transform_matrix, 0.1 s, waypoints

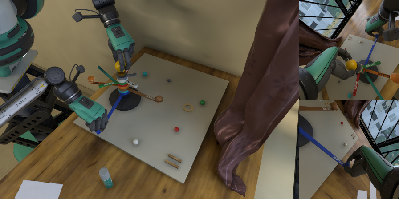R 447 -294 83, -4 -17 -98, 96 -27 1, 6, tips 15 31 124, 16 60 125, 7 44 64, -10 42 57, -21 41 52. L 515 -87 199, 0 0 -100, -57 82 0, 34, tips 15 -21 124, 24 -70 125, 5 -70 124, -10 -43 56, -22 -42 51. Base. Camera 631 -669 641, -1 68 -74, 100 1 0
right matrix: 0.263 0.964 -0.041 0.447 0.949 -0.266 -0.169 -0.294 -0.174 0.005 -0.985 0.083; gripper: 0.006; thumb: 0.015 0.031 0.124; index: 0.016 0.060 0.125; middle: 0.007 0.044 0.064; ring: -0.010 0.042 0.057; little: -0.021 0.041 0.052
left matrix: -0.819 -0.574 0.000 0.515 -0.574 0.819 0.000 -0.087 0.000 0.000 -1.000 0.199; gripper: 0.034; thumb: 0.015 -0.021 0.124; index: 0.024 -0.070 0.125; middle: 0.005 -0.070 0.124; ring: -0.010 -0.043 0.056; little: -0.022 -0.042 0.051
base: 0.000 0.000 0.000

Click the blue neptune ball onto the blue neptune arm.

right matrix: 0.263 0.964 -0.041 0.447 0.949 -0.266 -0.168 -0.294 -0.173 0.005 -0.985 0.075; gripper: 0.000; thumb: 0.017 0.054 0.115; index: 0.020 0.037 0.116; middle: 0.007 0.045 0.064; ring: -0.010 0.043 0.057; little: -0.021 0.042 0.051
left matrix: -0.818 -0.575 -0.005 0.514 -0.575 0.818 0.004 -0.086 0.002 0.006 -1.000 0.194; gripper: 0.019; thumb: 0.018 -0.043 0.119; index: 0.023 -0.059 0.123; middle: 0.005 -0.062 0.122; little: -0.021 -0.041 0.052
